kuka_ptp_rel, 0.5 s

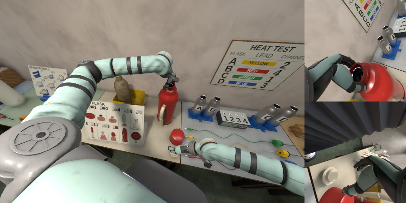R joints 55 40 -91 108 72 -30 -45, 306 0 118, 36 23 -91, -55 84 0, 60, tips 13 3 104, 17 75 105, 3 75 105. L joints 71 56 -62 103 80 -86 83, 540 158 356, -1 0 -100, -99 12 1, 51, tips 12 -8 104, 20 -72 105, 3 -72 105. Torso joints 353. Base. Head 27 47. Camera 80 37 742, 59 31 -75, 45 -89 -1

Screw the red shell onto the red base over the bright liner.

R: PTP_REL {A1 -0.01, A2 -0.03, A3 0.02, A4 0.01, A5 -0.06, A6 -0.05, A7 0.08}
R: GRIP(59.9)
L: PTP_REL {A1 -4.71, A2 -1.51, A3 9.00, A4 -15.96, A5 33.31, A6 9.76, A7 -79.10}
L: GRIP(36.1)
